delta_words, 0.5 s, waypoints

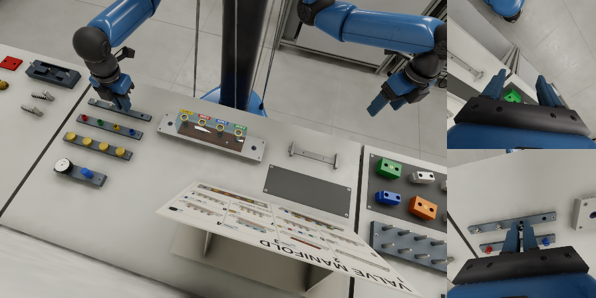R -278 643 457, 0 100 -1, 95 0 -30, 12. L 461 568 414, 0 100 0, 95 0 30, 64. Base. Camera 1534, 3 90 44, 100 -3 0

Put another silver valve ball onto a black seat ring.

R right 69 up 60 near 24 tipaway 0 close 12 L right 0 ccw 1 B500500500
